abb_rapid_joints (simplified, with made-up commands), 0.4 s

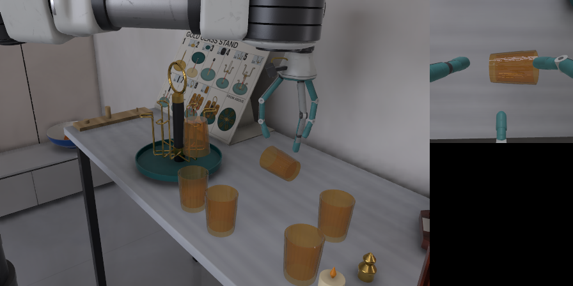R joints 103 85 -105 106 90 -86 -7, 466 -546 109, -3 2 -100, 88 47 -2, 94, tips 0 -53 200, 46 27 199, -46 27 199. Torso joints 308. Base. Camera -396 -708 482, 84 34 -41, 38 -92 1
MoveAbsJ [103.4,84.9,-104.6,106.3,90.5,-86.0,-6.9], v10, fine, tool0;
g_MoveTo 93.6;
Set_thumb [0.0,-53.3,199.8];
Set_index [45.7,26.6,199.3];
Set_middle [-46.2,26.7,199.5];
Set_torso [308.1];
Set_base [0.0,0.0,0.0];

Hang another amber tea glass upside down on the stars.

MoveAbsJ [100.1,94.5,-106.1,88.3,125.3,-69.2,-25.6], v200, fine, tool0;
g_MoveTo 93.5;
Set_index [46.0,26.7,199.3];
Set_middle [-46.0,26.5,199.5];
Set_base [0.0,0.1,0.0];
